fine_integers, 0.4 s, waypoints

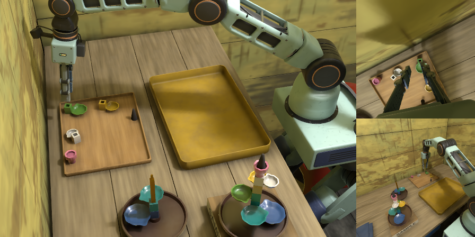R 702 -183 902, 13 -2 -99, -21 -98 -1, 33. Base. Camera 640 933 1746, -17 -73 -66, -97 23 0
70171,-18296,90197,31132,-3303,2141,3297,0,0,0

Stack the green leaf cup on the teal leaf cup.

70897,-20216,86521,30875,-4503,2287,3297,-25,20,1
